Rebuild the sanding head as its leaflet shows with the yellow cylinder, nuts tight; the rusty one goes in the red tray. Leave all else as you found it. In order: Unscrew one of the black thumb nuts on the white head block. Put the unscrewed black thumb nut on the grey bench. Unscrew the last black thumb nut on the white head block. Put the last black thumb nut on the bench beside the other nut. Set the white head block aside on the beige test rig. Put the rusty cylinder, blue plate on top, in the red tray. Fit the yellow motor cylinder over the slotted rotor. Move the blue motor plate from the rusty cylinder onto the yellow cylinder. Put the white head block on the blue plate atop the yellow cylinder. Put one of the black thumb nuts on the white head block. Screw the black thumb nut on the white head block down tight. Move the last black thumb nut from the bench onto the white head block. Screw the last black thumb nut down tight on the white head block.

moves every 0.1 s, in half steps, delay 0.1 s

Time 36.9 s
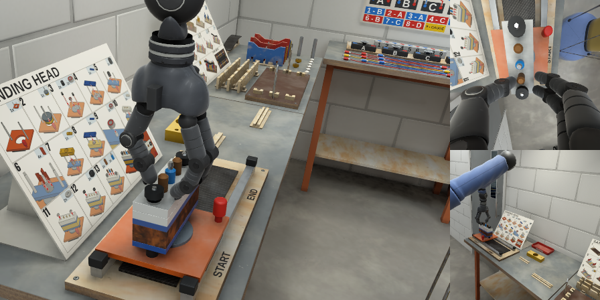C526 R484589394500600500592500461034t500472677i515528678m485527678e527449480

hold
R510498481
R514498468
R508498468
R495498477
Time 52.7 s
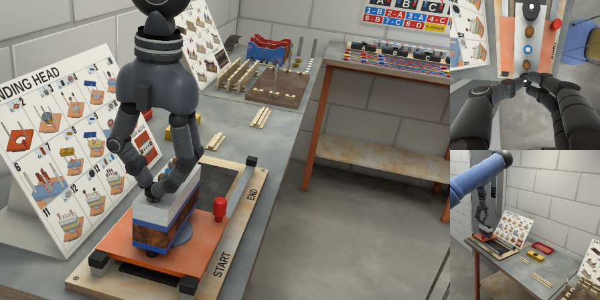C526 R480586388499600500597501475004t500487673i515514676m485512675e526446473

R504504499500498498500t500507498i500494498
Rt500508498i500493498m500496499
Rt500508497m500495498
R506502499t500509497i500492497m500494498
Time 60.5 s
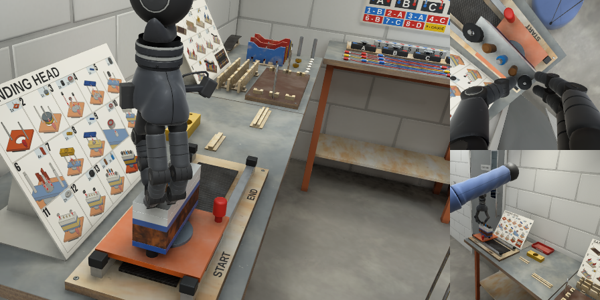C526 R480588389500600500544500410033t500472676i515527678m485527678e519465483

R500500500t500510500i500490500
Rt500505500i500495500m500494500
Rt500498500i500496500m500494500
Rt500504499i500497499m500497499
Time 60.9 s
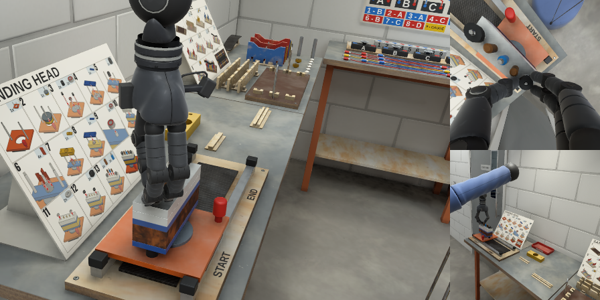C526 R480589389500600500544500410021t500477677i515520678m485521679e519465483

R503498495500496500500t500512496i500491497m500493497
R502498498500468500500t500516494i500490496m500492496e503490493
R502496498500438500500t500516494i500490496m500491497
R501494496500422500500t500517493i500488495m500490496
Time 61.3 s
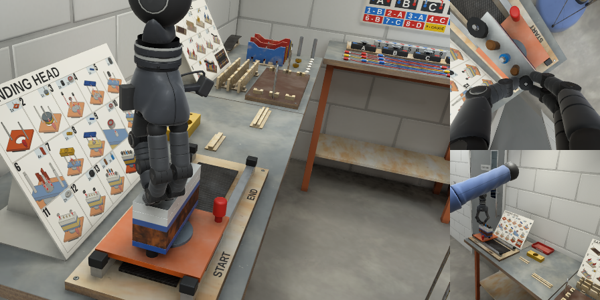C526 R480589389500600500562500422017t500479676i515518678m485519677e520463482

R501492496500420500500t500519493i500486495m500489496e508476488
R501492494500420502500t500520492m500488496e509470486
R503492495500424502500i500487495m500489496e508474488
R505492497500450500500i500485494m500491496e505486495
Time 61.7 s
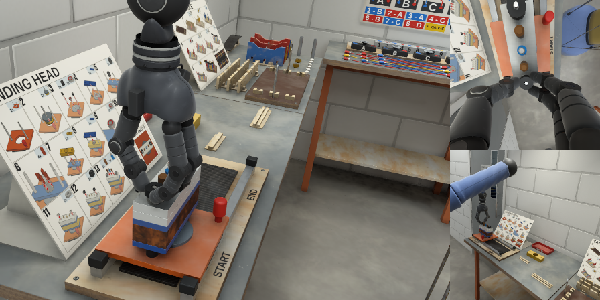C526 R480588389500600500594500467015t500480676i515518678m485517677e522457479

hold
R504496497500496500500
hold
hold
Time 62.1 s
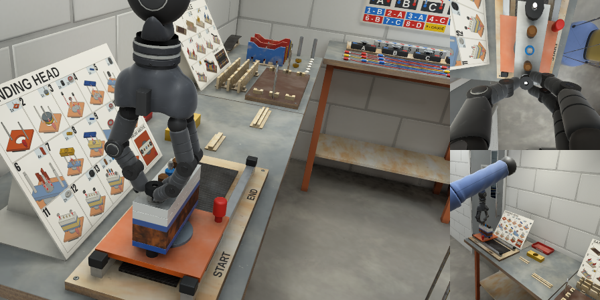C526 R480588389500600500597500476015t500480676i515518678m485517677e522456479

R504484497
R504472497
R504466499
R504468497
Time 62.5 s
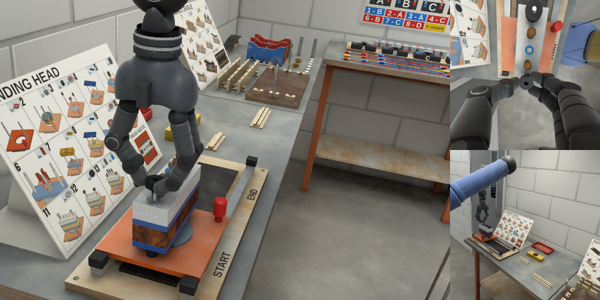C526 R480584389500600500597500476014t500481676i515518678m485517677e524454479

R502478498t500515494i500486495m500492497
Rt500512495i500489496m500495498
hold
hold
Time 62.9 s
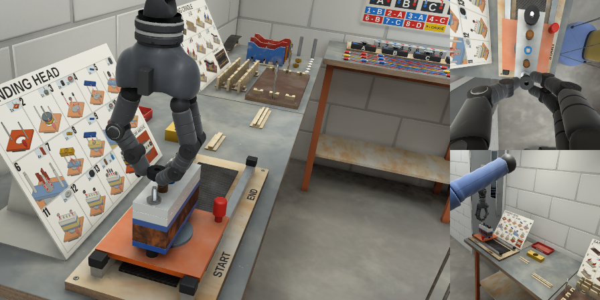C526 R480581389500600500597500476015t500481676i515519678m485518677e524453480

Rm500494498
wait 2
R502484498
R502470500
R506462509
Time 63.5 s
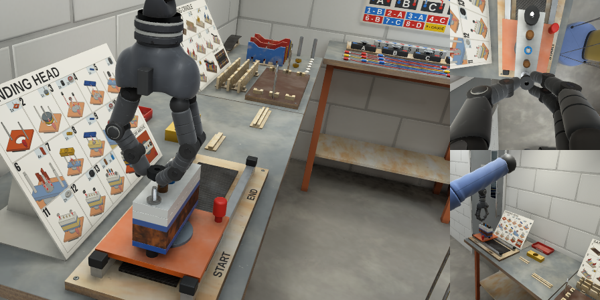C526 R480580389500600500597500476015t500481676i515519678m485518677e525451480

R512466526
R521478553e527486551
R529492580e534490573
R536498603500502500500e544496593
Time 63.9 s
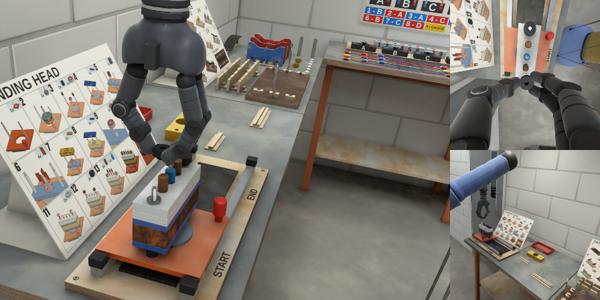C526 R483574397500600500597500476015t500481676i515519678m485518677e531448490

R540500614e550502602
R543500616i500488495e557504605
R543498616e562504601
R543498616t500513495i500486495m500493498e568508598
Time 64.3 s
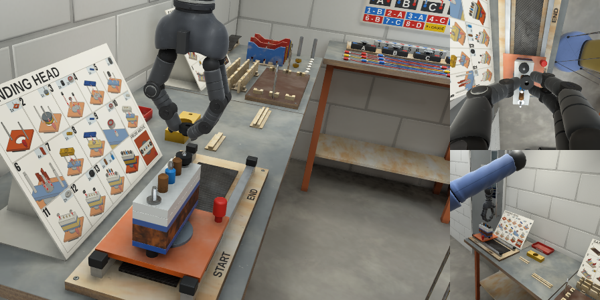C526 R491575421499600499597501475015t500481676i515519678m485518677e544448512

R543498616502502498500t500515494i500485494m500491497e572510597
R543498616t500517493i500483494m500490497e575512595
R543500618e581514591
R543500616502502500500e584518589
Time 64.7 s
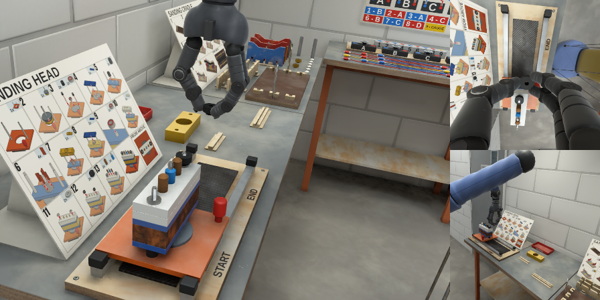C526 R500575446500600499597500474015t500481676i515519678m485518677e560450533

R541498618i500483493e588522586
R541498616e591524581
R541498616e594528576
R543504616e595534574
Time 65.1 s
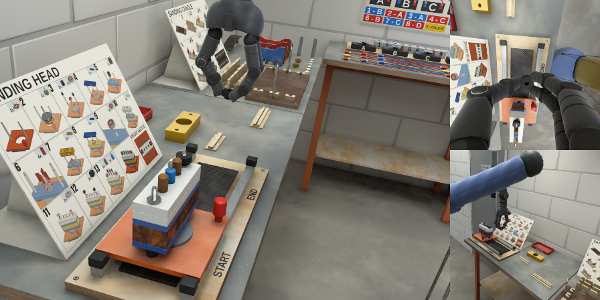C526 R508575472500600499596500473014t500481676i515518678m485518677e580455550

R540512612502502500500e590540567
R535532599e571548557
R527554582e551554547
R521582559e522558534
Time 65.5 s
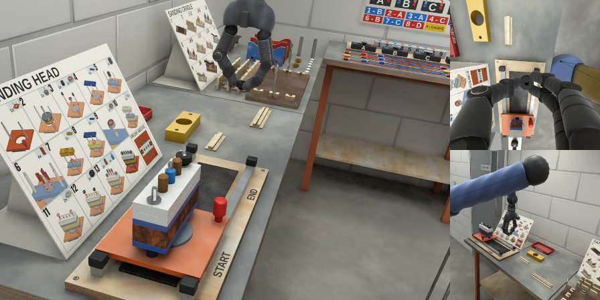C526 R516580494500600499596500473014t500481676i515518678m485518677e596464563

R514602538e499560525
R508616517e479558515
R503620504e467556507
R502618498e462560504
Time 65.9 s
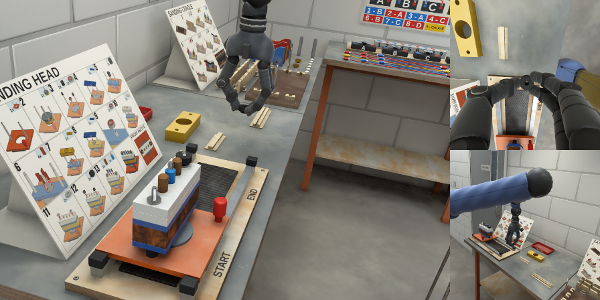C526 R519603502501600499596499473014t500481676i515518678m485518677e593475566

R501612496e464562505
R501588496e480566512
R501562496e493568516
R502538498e503556516
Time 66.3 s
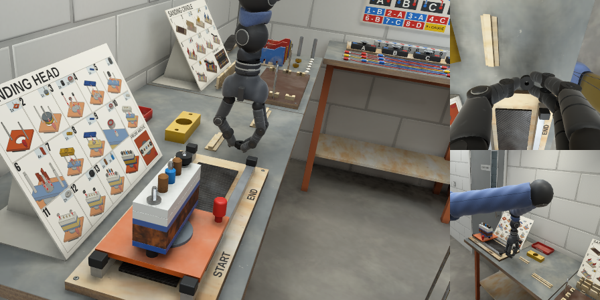C526 R519625502501600500596499473014t500481676i515518678m485518677e587488567

R502524498t500514494i500485494m500492497e502540510
R501510496t500511496i500487495m500494498e501522504
hold
R500496498
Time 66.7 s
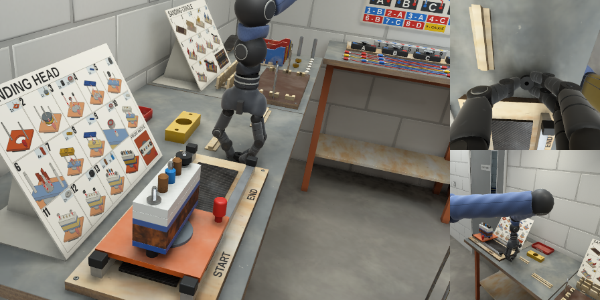C526 R519630502500600500596500473015t500481676i515518678m485518677e587493568

hold
Rt500509497i500490497m500496499
Rt500503499i500497499m500499500
Rt500499500i500501500m500501500
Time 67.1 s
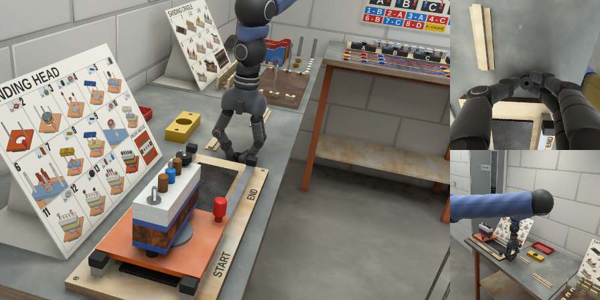C526 R519629502500600500596500473016t500480676i515519678m485518678e587493568

Rt500498500i500502500m500502500
Rt500497500i500503500m500503500
Rt500496500i500504500m500504500
Rt500494500i500507500m500507500
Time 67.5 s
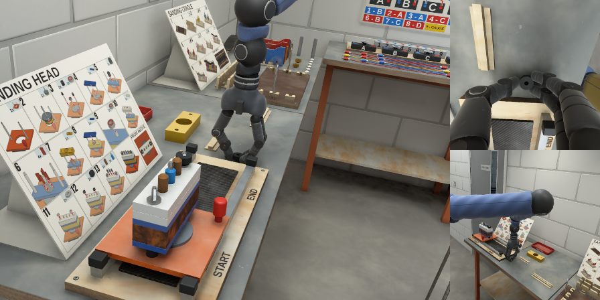C526 R519629502500600500596500473023t500477676i515522678m485522678e587493568

Ri500505500m500505500
hold
hold
R502496498
R502484498e512512508
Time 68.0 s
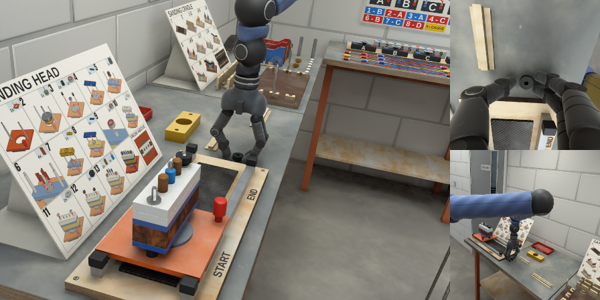C526 R519629502500600500596500473032t500472676i515527678m485526678e587493568

R502466498e519510510
R502436498e524486507
R501410496e525464503
R501388496e531456502
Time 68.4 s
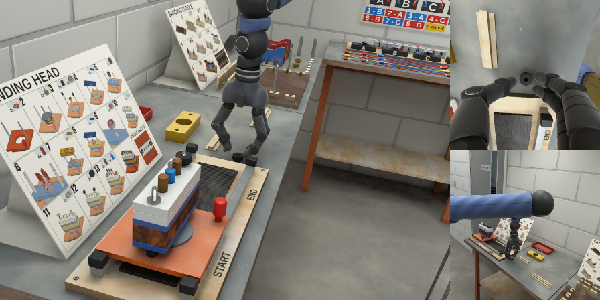C526 R519620502500600500596500473032t500472676i515527678m485527678e591490570

R501376496e533452501
R499374494e528450496
R495376487e516448490
R491390469502502498500e496448482
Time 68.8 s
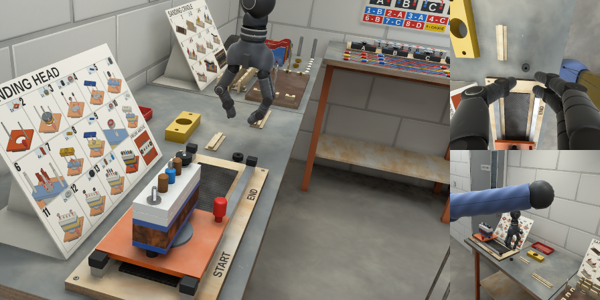C526 R519595501499600500596501473033t500472676i515527678m485527678e598479569

R483404448502504498500e474446473
R474430424502506498500e448438456
R465450403500506498500e431438445
R462472389500508498500e415452438
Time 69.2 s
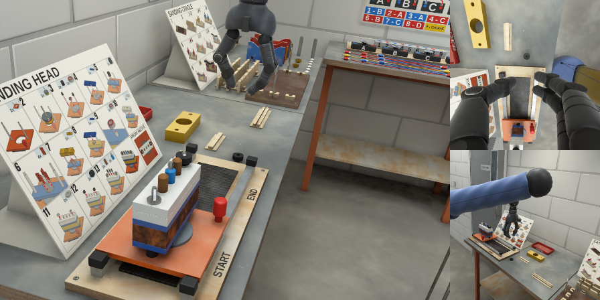C526 R514578489499600500595501469033t500472676i515527678m485527678e588466560

R461488383500508500500e409470437
R461496382500508500500e406480434
R461498382498508500500e407484430
R458498380498508500500e409488425
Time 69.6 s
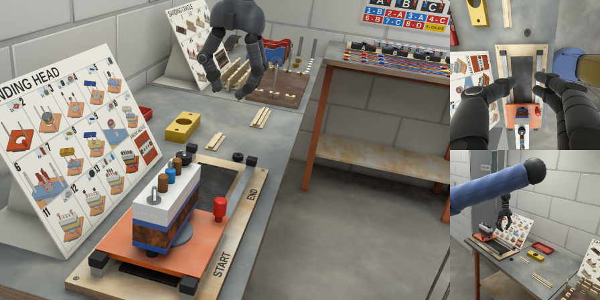C526 R506576466500600501593500464033t500472676i515527678m485527678e567459544

R461498382498508500500e414492424
R460498380498508500500e416498420
R461498382498508500500e421498418
R462498387498508502500e428500419
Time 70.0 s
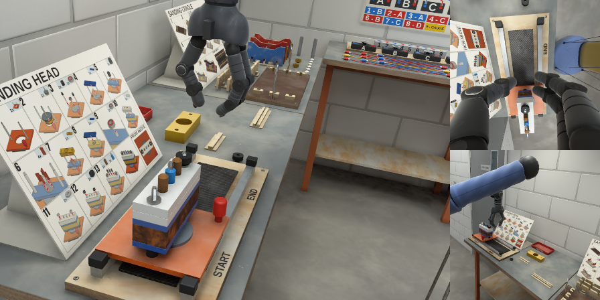C526 R497576441501600501591500458033t500472676i515527678m485527678e548456525

R464502395498508502500e437504423
R472516418498506500500e446516440
R481534441498504500500e457528460
R491546467e467534480
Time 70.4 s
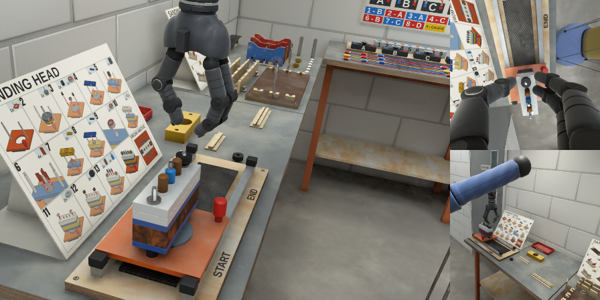C526 R490578421501600501589499454033t500472676i515527678m485527678e536458511

R497552486
R501542496
R504528497
R504512497
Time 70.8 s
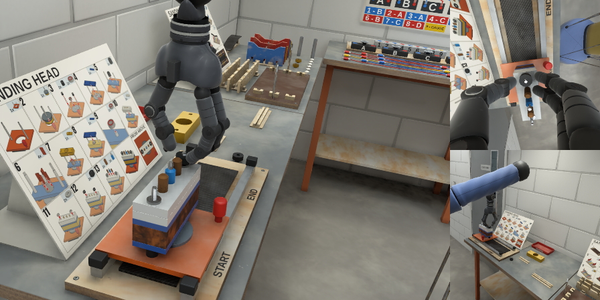C526 R488588419501600500588500453033t500472676i515527678m485527678e532463509

R502504498
hold
hold
hold
Rt500508500i500494500m500492500
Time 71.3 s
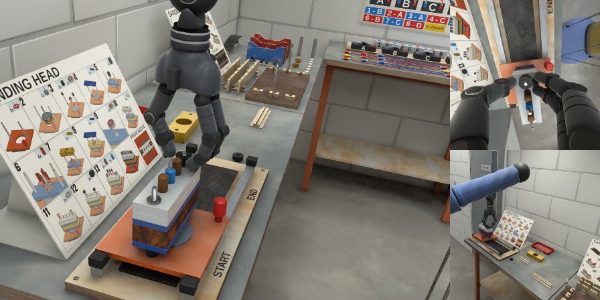C526 R488590419500600500588500453033t500472676i515527678m485527678e532464510

Rt500510500m500490500
Rt500505500i500494500m500495500
Rt500499500i500494500m500496500
Rt500505498i500496499m500496499
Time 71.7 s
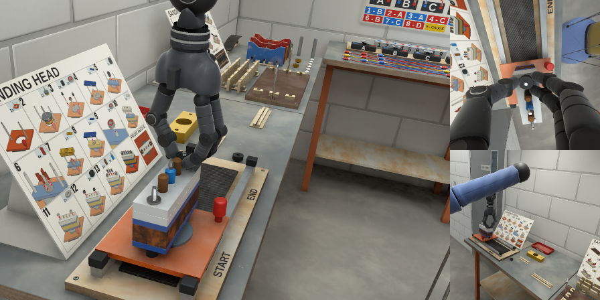C526 R488589419500600500588500453021t500477677i515520678m485520678e532464510

Rt500516494i500490496m500489496
Rt500522491i500487494m500486494
Rm500486495
R504496497500480500500t500522491i500486495m500485494
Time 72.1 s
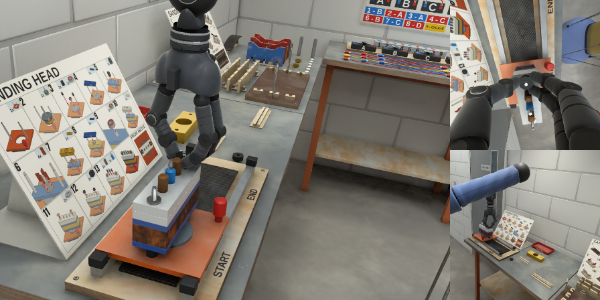C526 R488590419500600500588500453016t500480676i515518677m485518677e532464510

R504496497500444500500t500524489i500484493m500483493e503488495
R504496497500414502500t500526488i500483493m500481492
R504496497500404502500
R504496497500402500500e506476489
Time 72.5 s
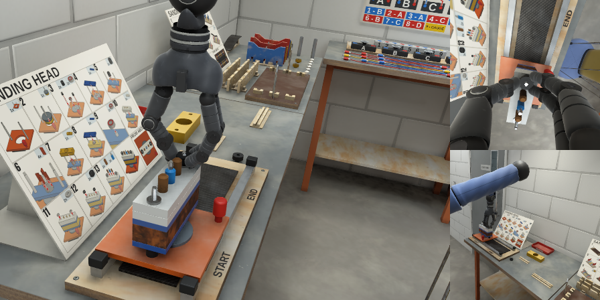C526 R488590419500600500600500503015t500480676i515518677m485518677e533461508

R504496497500402500500
R504496499500424502500
R504496499500462500500
R504496499500488500500
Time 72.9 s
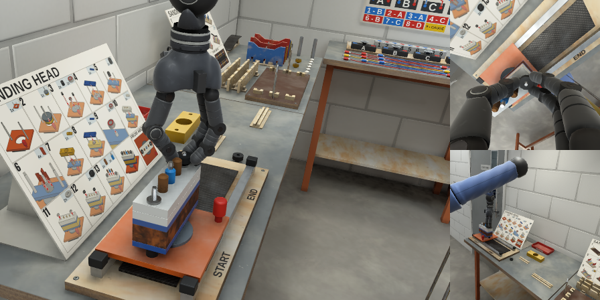C526 R488590418500600500585500552015t500480676i515517677m485517677e534457506

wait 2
Rt500513495i500492497m500490497
Rt500501500i500499500m500499500
Rt500499500i500501500m500501500
Rt500498500i500503500m500503500
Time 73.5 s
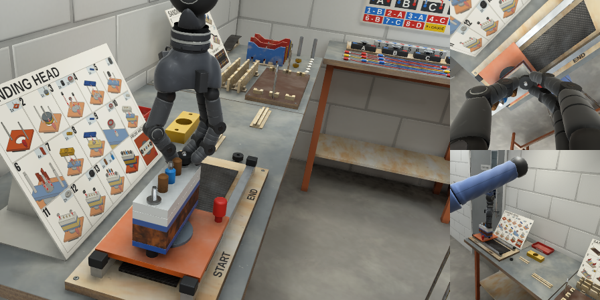C526 R489589418500600500585500553018t500477677i515518677m485518678e534457506

Rt500498499i500504500m500504500
Rt500495499i500507500m500508500
Rt500494499i500507500m500507500
Rt500496500
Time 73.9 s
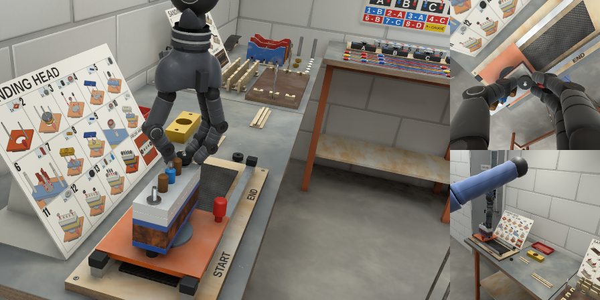C526 R489590419500600500585500553030t500472676i515524677m485525678e534457506

hold
Ri500501501
R502498498500522500500
R502498498500560500500
R502498500502590500500e495522513
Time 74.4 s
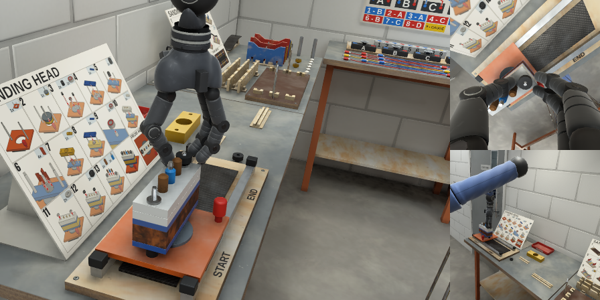C526 R489589419500600500590500543034t500470676i515527678m485527678e534459507

R503498505502600500500
R506496509500596500500e502522520
R514498518500564500500
R520498526
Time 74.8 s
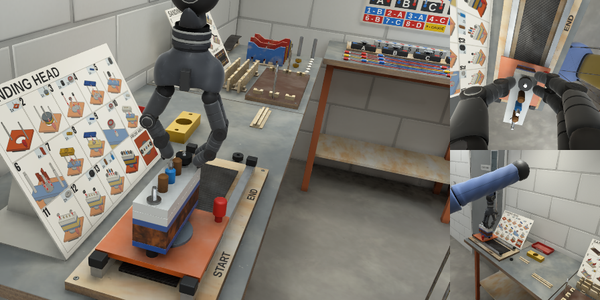C526 R489589420500600500597500477034t500470676i515527678m485527678e534462511

R523498512
R522498487
R511498473
R497498474
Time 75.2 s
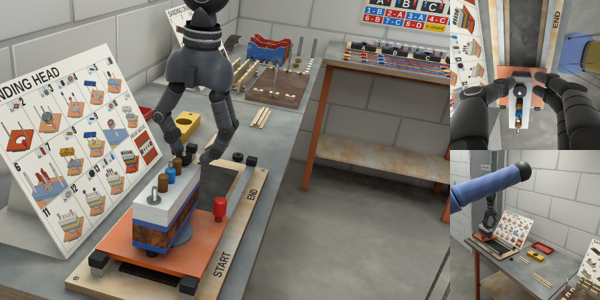C526 R493589422500600500596500472035t500470676i515527678m485527678e535462512

R493498475t500502500
R495498475t500504500
R499498476t500506500
R503498475t500507499
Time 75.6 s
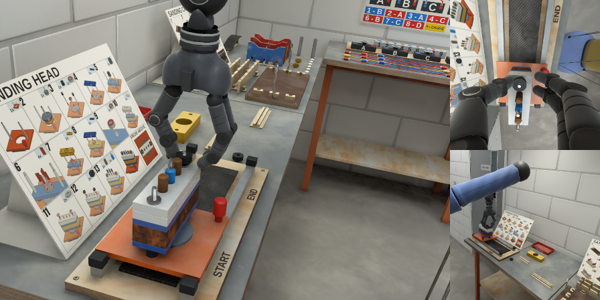C526 R491589418500600500596500472038t500466678i515527678m485527678e533462509

R507498474t500508499
R509498474t500509498
R495498477t500510498e490500484
R476498485t500510497
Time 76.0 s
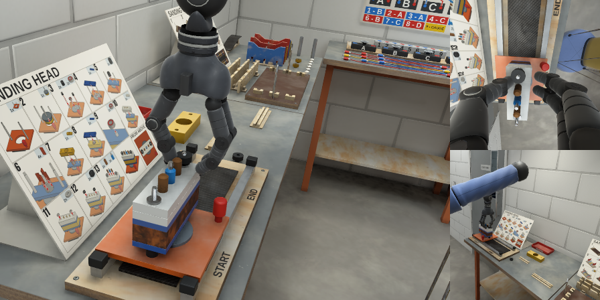C526 R491589413500600500596500472036t500468678i515527678m485527678e530462505

R462496494
R462498502t500502499
R479498508t500496501
R503498516t500495501
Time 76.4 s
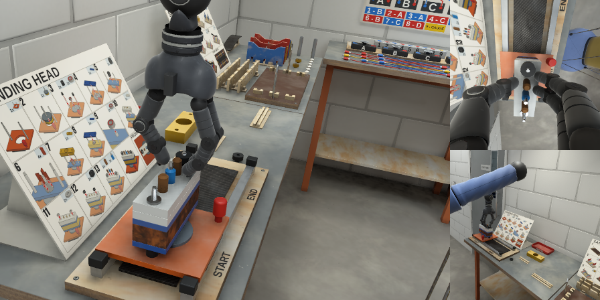C526 R484590413500600500596500472029t500476675i515529679m485527678e529463503

R509496523i500497499
R505498525i500496499
R503498526i500495498
R505498523i500493498
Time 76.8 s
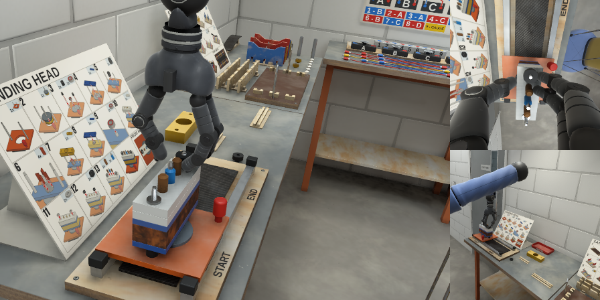C526 R486589417500600500596500472035t500472676i515532679m485527678e532463508

R508498521i500492498e512496520
R510496520m500499500
R509496525i500498500m500497500
R506500527i500502501m500495500
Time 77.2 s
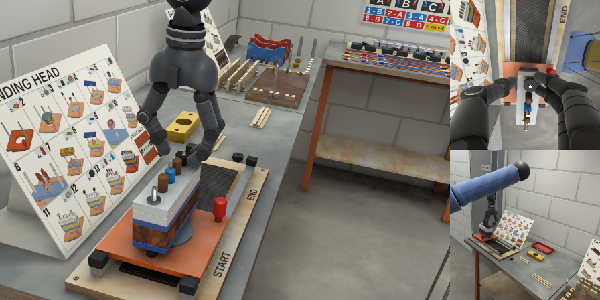C526 R487589422500600500596500472034t500472676i515525677m485532679e534462512

R500500529m500493499
R499498525m500491498
R513498505m500490498
R533498481i500501500m500490498
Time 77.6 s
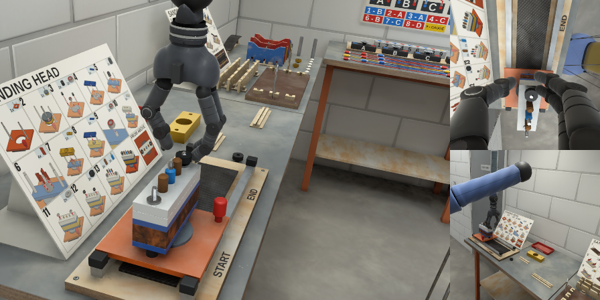C526 R487589428500600500596500472034t500472676i515527678m485531679e537463515

R538496465
R529496463m500501500
R512498469m500504500e490498482
R497498476
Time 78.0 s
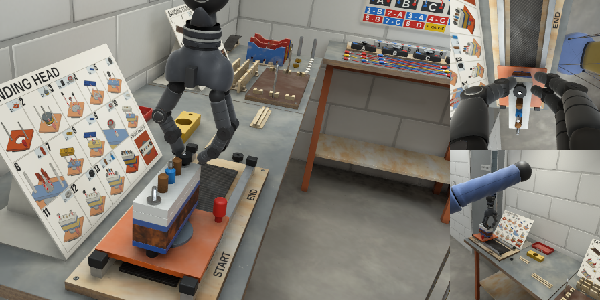C526 R493589422500600500596501472033t500470676i515527678m485524678e535462512

R493498477t500502500
R495498475m500501501
R499498474t500505500
R502498473t500506499
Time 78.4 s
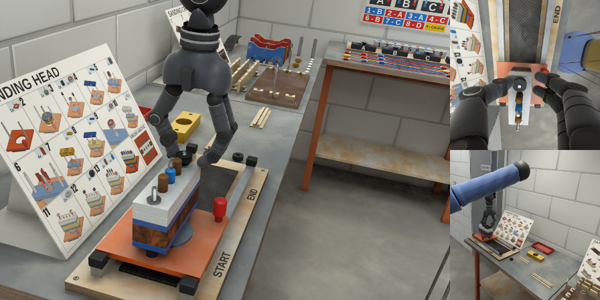C526 R491589418500600500596500472038t500467677i515527678m485527678e533462508

R507498474t500507499
R509498476t500508498
R495498478t500509498
R476498485t500509498
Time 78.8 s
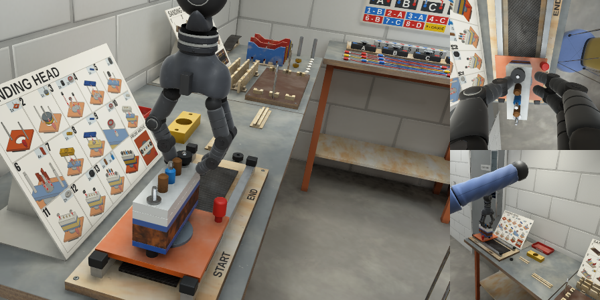C526 R491589413500600500596500472037t500468677i515528678m485527678e530462505

R462498494t500506498
R462498502t500502499e494502493
R480498510t500497501
R501498516t500495501
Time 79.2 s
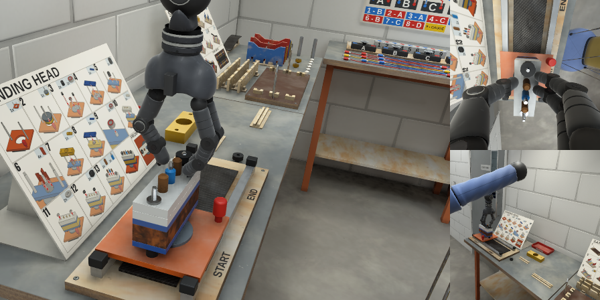C526 R484589413500600500596500472030t500476675i515529678m485527678e529462503

R509498523
R507498525i500495499
R503498526i500494499
R503498524i500493499
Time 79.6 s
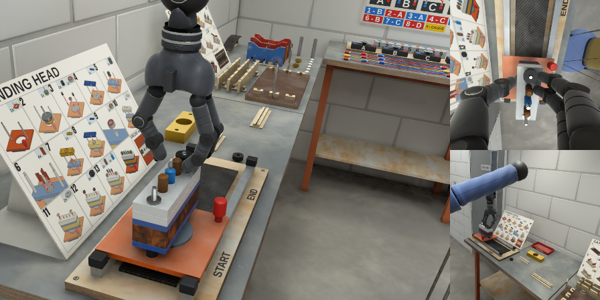C526 R486589417500600500596500472036t500471676i515532679m485527679e532463507

R507498523i500492499
R513496522m500499499
R511498524i500497499
R505498525i500501500m500495498
